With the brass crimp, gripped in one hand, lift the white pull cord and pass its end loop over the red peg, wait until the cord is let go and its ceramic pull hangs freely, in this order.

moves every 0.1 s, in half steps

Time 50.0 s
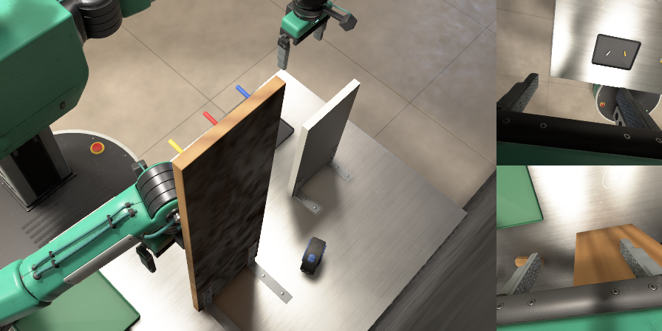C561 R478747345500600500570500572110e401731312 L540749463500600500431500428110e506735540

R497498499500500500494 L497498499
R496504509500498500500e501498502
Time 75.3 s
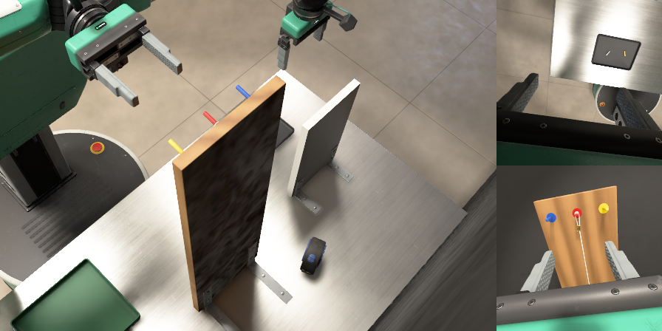C561 R476661372572500431431500428070e369651347 L540749463500600500431500428110e506735539

hold
hold
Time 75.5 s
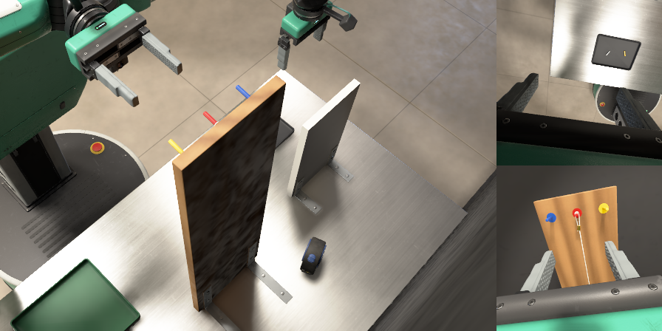C561 R476661372572500431431500428070e369651347 L540749463500600500431500428110e506735539

hold
hold
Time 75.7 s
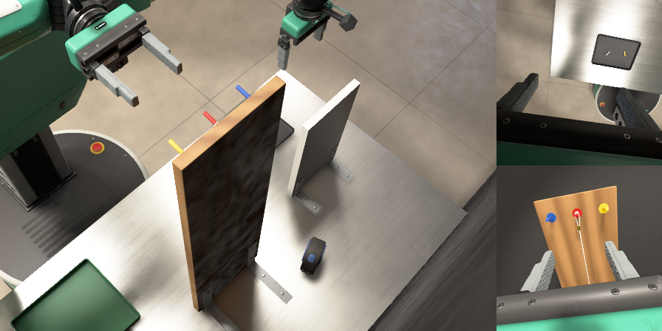C561 R476661372572500431431500428070e369651347 L540749463500600500431500428110e506735539

hold
hold
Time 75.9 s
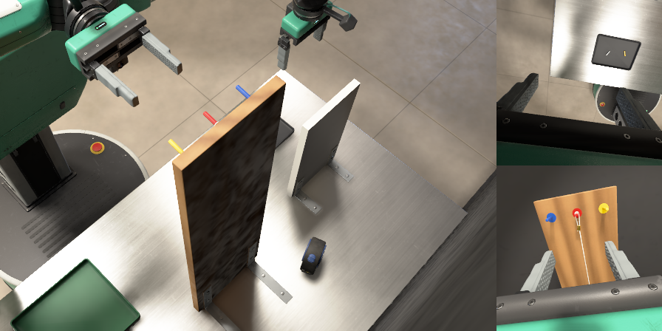C561 R476661372572500431431500428070e369651347 L540749463500600500431500428110e506735539

hold
hold
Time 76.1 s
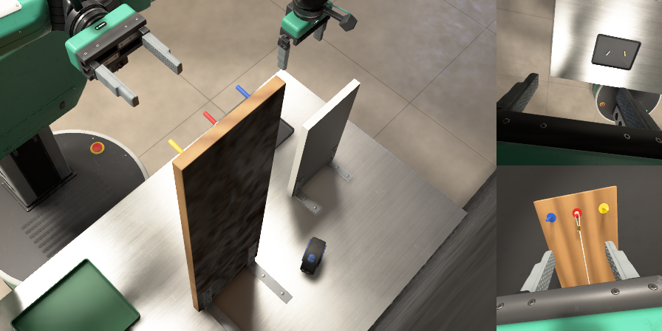C561 R476661372572500431431500428070e369651347 L540749463500600500431500428110e506735539

hold
hold
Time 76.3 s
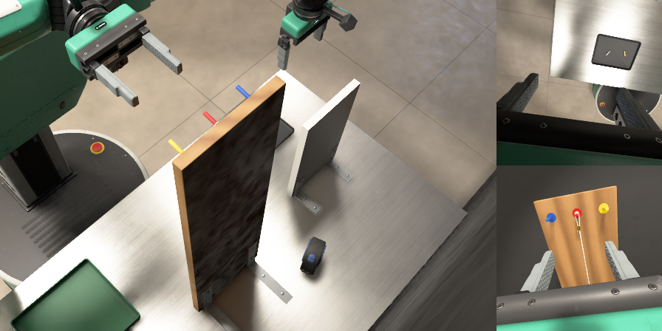C561 R476661372572500431431500428070e369651347 L540749463500600500431500428110e506735539

hold
hold
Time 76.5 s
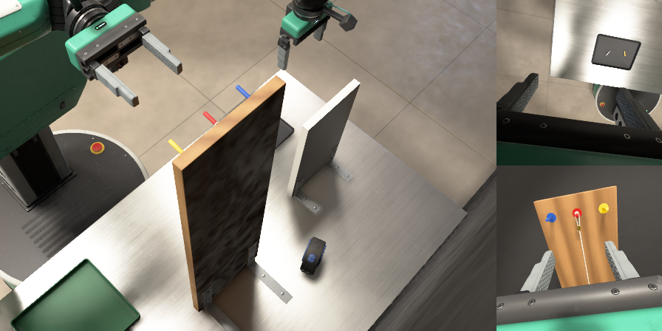C561 R476661372572500431431500428070e369651347 L540749463500600500431500428110e506735539

hold
hold
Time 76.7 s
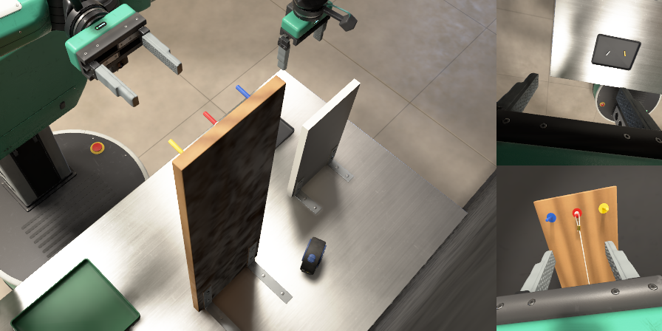C561 R476661372572500431431500428070e369651347 L540749463500600500431500428110e506735539

hold
hold
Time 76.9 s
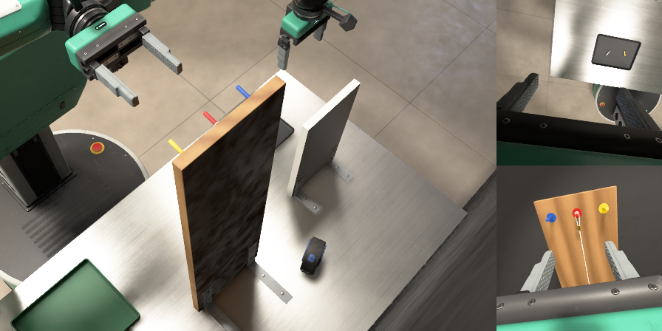C561 R476661372572500431431500428070e369651347 L540749463500600500431500428110e506735539

hold
hold
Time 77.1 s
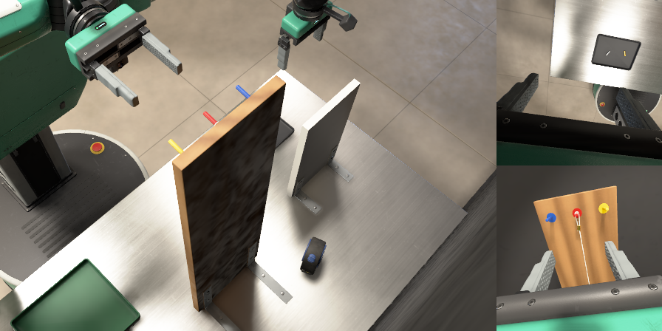C561 R476661372572500431431500428070e369651347 L540749463500600500431500428110e506735539

hold
hold
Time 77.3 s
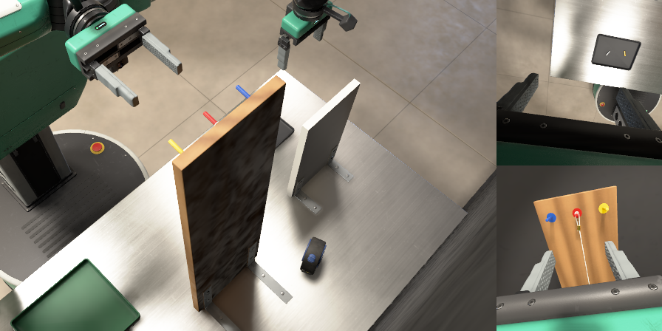C561 R476661372572500431431500428070e369651347 L540749463500600500431500428110e506735539

hold
hold
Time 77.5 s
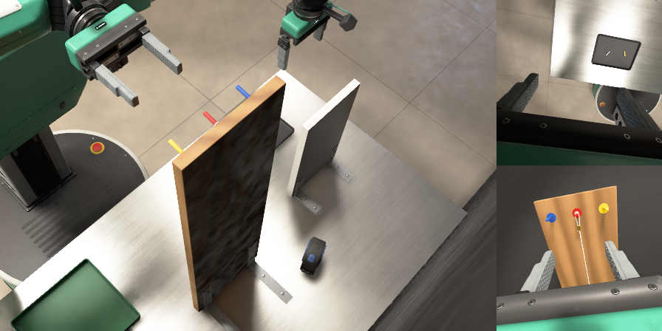C561 R476661372572500431431500428070e369651347 L540749463500600500431500428110e506735539

hold
hold
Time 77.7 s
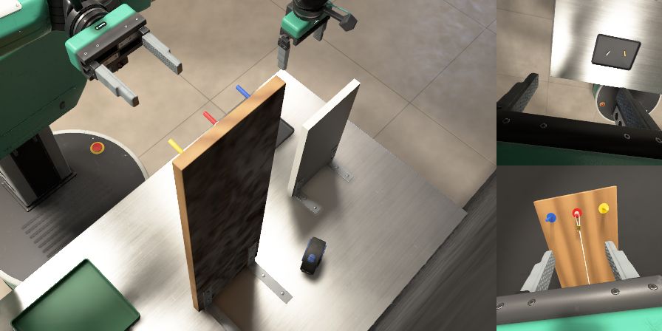C561 R476661372572500431431500428070e369651347 L540749463500600500431500428110e506735539

hold
hold
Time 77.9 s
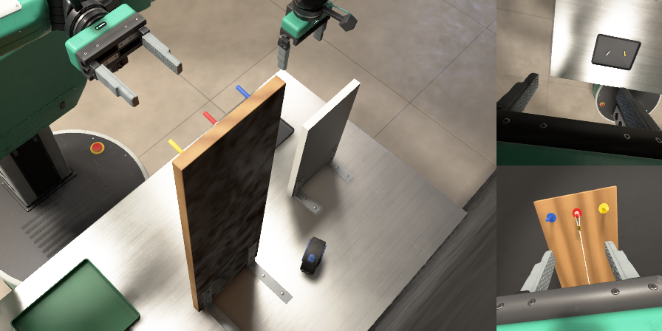C561 R476661372572500431431500428070e369651347 L540749463500600500431500428110e506735539

hold
hold
